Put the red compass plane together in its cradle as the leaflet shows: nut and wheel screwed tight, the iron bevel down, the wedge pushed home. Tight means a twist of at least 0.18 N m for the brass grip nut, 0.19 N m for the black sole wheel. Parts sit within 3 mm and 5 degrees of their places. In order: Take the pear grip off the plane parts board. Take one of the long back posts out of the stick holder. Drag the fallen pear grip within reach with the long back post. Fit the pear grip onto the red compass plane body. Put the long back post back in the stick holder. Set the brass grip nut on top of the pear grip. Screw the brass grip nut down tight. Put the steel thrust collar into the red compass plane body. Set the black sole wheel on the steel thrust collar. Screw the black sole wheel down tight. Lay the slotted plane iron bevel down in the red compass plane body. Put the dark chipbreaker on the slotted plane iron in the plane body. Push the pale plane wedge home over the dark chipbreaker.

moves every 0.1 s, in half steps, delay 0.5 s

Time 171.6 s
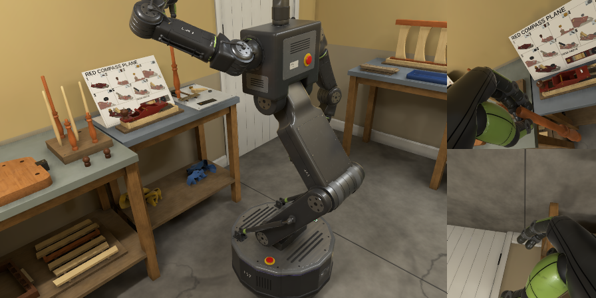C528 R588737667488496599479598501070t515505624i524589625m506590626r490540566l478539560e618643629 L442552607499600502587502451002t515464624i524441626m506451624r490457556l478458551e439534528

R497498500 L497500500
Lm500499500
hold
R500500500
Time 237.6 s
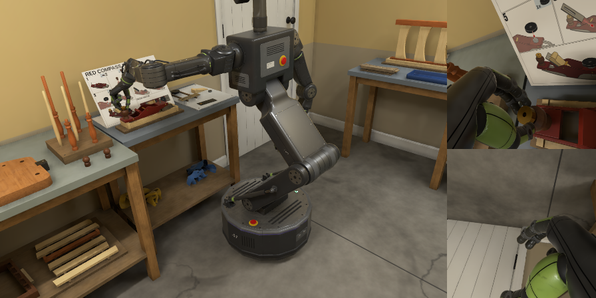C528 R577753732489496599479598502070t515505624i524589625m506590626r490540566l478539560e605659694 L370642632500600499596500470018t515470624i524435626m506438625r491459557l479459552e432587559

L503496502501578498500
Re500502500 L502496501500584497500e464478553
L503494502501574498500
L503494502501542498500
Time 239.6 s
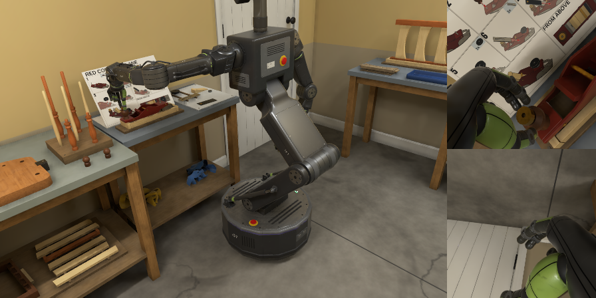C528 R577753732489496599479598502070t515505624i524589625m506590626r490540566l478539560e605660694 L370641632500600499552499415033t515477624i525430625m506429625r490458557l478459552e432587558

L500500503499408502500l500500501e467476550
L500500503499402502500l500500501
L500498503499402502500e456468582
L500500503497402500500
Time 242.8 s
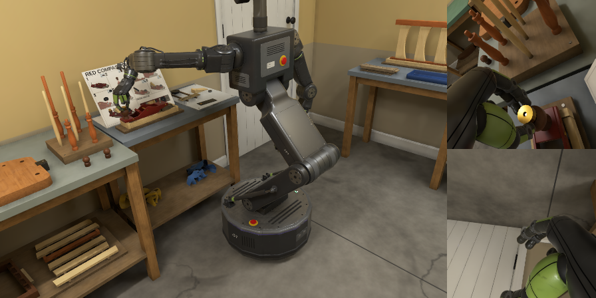C528 R577753732489496599479598502070t515505624i524589625m506590626r490540566l478539560e605660694 L371642632500600500564500577018t515470624i524435626m506438625r490460562l479461556e418579587

L502496504501592498500
L504496505501588498500i498510497r499499499l500499499
L504496505501582498500
L504496505501578498500
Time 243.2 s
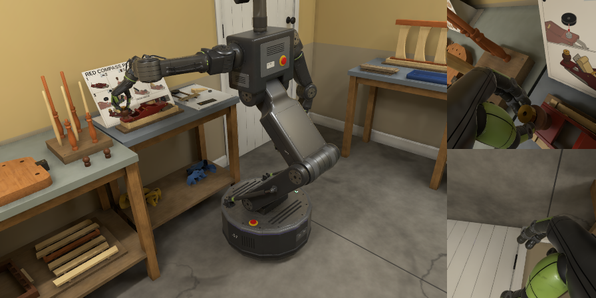C528 R577753732489496599479598502070t515505624i524589625m506590626r490540566l478539560e605659694 L370642632501600500599500514018t515469624i524434626m506437625r491460559l479460553e425583569

L504496505502576497500t503488496r500498499l500499499
L504496505502574497500
L504494505502576497500
L505494503501580496500
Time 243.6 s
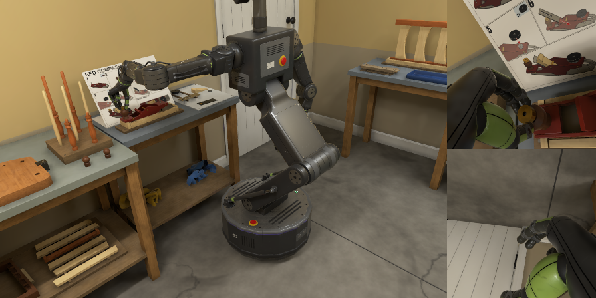C528 R577753732489496599479598502070t515505624i524589625m506590626r490540566l478539560e605659694 L370642632500600499586499449018t514469624i524434626m506437625r490459557l478459551e433587558

Re501500498 L505494503501584496500e464476553
L504494505502574497500
L505492503502542497500
hold
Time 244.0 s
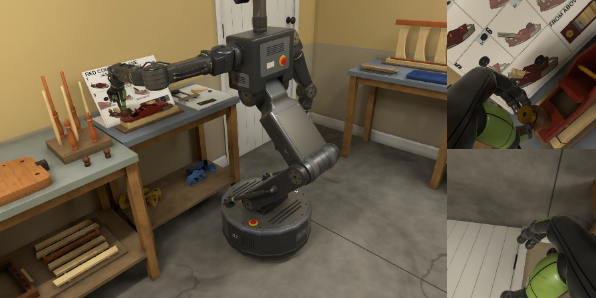C528 R577753732489496599480598502070t515505624i524589625m506590626r490540566l478539560e605659694 L369642632499600499546499411018t514470624i523435625m506438625r490457556l478458551e433587557

Lt502486496i499507498m500504498
hold
L502496501500500500500
hold
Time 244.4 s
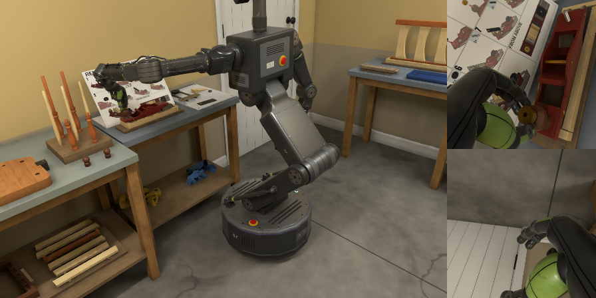C528 R577753732489496599480598502070t515505624i524589625m506590626r490540566l478539560e606660694 L369642632499600500493500400018t515470624i523435625m506439625r490457556l478458550e426584567

hold
L504496501
Lt501491498i500506499m500503499
L504494501498498499500t500497500i500502500m500501500
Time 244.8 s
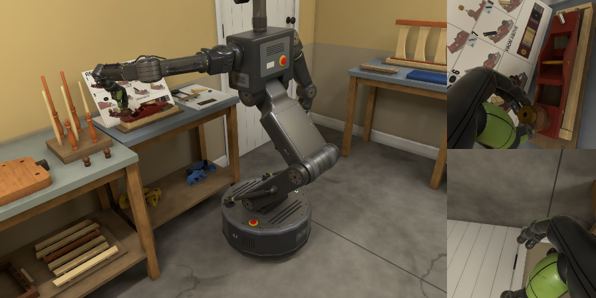C528 R577753732489496599480598502070t515505624i524589625m506590626r490540566l478539560e605660694 L369642632499600500491500400018t515470624i523435625m506439625r490457556l478458550e426583568

L506494502498488499500t500501500i500499500m500499500
L506494502498458499500t500503500i499497500m500497500
L504496501498428499500t501505499i500494499m500494499
L504498501500418500500t501506500i500494500m500492500r500501502l500501501
L503498502500420500500i500497500r500502506l501502505
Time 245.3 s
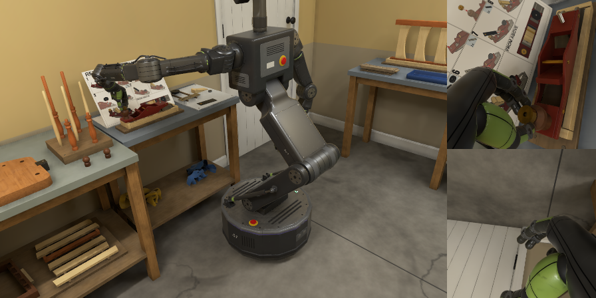C528 R577753732489496599480598502070t515505624i524589625m506590626r490540566l478539560e605660694 L369642632499600500491500400019t515470624i524435626m506438625r490457556l478458550e426583568

L502498504499424502500t500502500m500497500r500502504l501503505
L499498504499424502500r500501507l501502506
L499498504499424502500r500501505
L500500503499422502500l500500503
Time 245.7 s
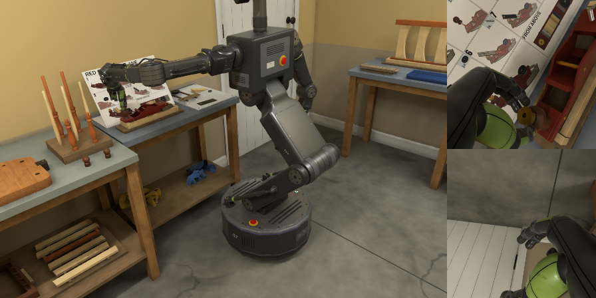C528 R577753732489496599479598502070t515505624i524589625m506590626r490540566l478539560e605659694 L370642632500600499527499404027t515474624i523431625m506433625r490457556l478458550e429585562

L500500503500416503500r500500502
L500500503500412503500r500500501l500500502
L500500503499406502500e464476553
L500500503499402502500
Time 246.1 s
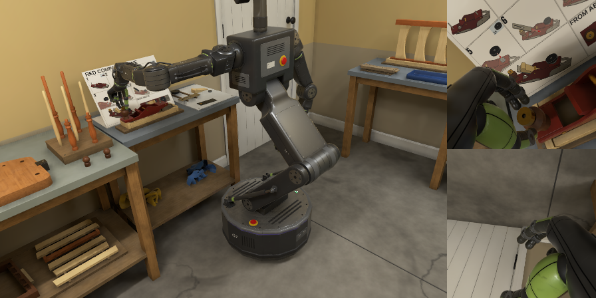C528 R577753732489496599479598502070t515505624i524589625m506590626r490540566l478539560e605660694 L370642632500600499575499434033t515477624i523429626m506429625r490459562l479461557e434588557

L499498502499402502500e457466580
L502502501497402500500
L502498501497402500500
L503500502498400499500
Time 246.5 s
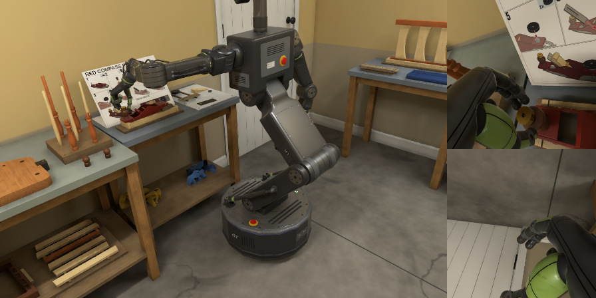C528 R577753732489496599479598502070t515505624i524589625m506590626r490540566l478539560e605660694 L371642632500600500600500491033t515477624i523429626m506429625r490460566l478461559e431586560

L502500501498402499500e476490589
L500500503498402499500
L502498504499402502500
L503498502500422500500
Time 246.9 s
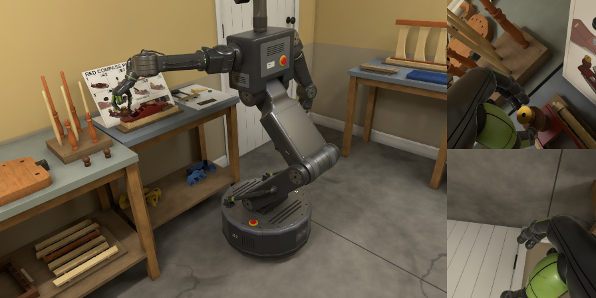C528 R577753732489496599479598502070t515505624i524589625m506590626r490540566l478539560e605660694 L371642632499600500580501560033t515477624i523429626m506429625r490460566l478461560e422580576

L502498501500462500500
hold
L503498500500498500500
L502498501
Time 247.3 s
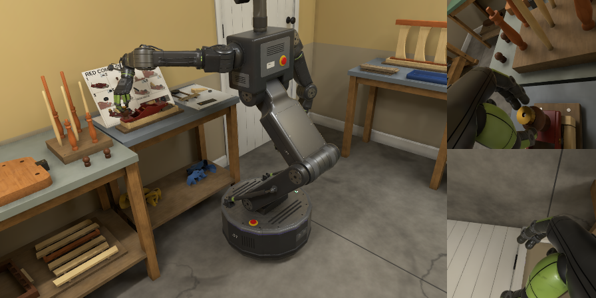C528 R577753732489496599479598501070t515505624i524589625m506590626r490540566l478539560e606660694 L371643633499600500509500600033t515477624i523429626m506429625r490460566l478461560e416579598

hold
hold
L502498501500502500500t500496500i500505500m500504500
hold
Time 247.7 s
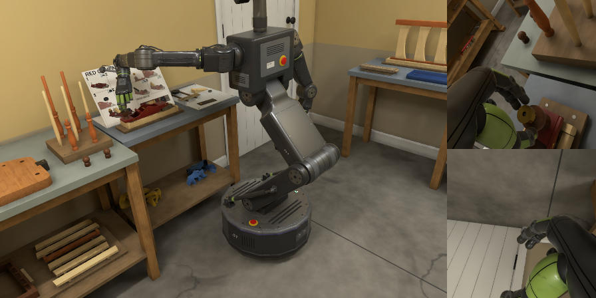C528 R577753732489496599480598502070t515505624i524589625m506590626r490540566l478539560e606660694 L371643633500600500491500600033t515477624i523429626m506429625r490460566l478461560e416581602

L500496500500502500500i500505500m500504500
Lt500497500i500503500m500504500
L500498503500502500500t500497500i500500499m500504500
Lt500497500m500504500
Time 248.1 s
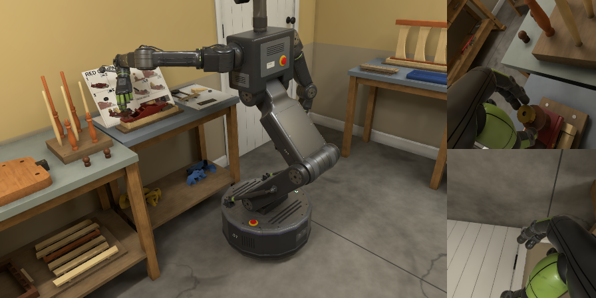C528 R577753732489496599480598502070t515505624i524589625m506590626r490540566l478539560e606660694 L371643633500600500491500600033t515477624i523429626m506429625r490460566l478461560e416581602

L502498501500502500500t499497500m500504500
L502498501500510500500t499496500i500499500m500499500
L502496501500542500500t500499500m500501500
L500496500500576500500t501495499i500502500m500503499r500500499l500500499e508484447
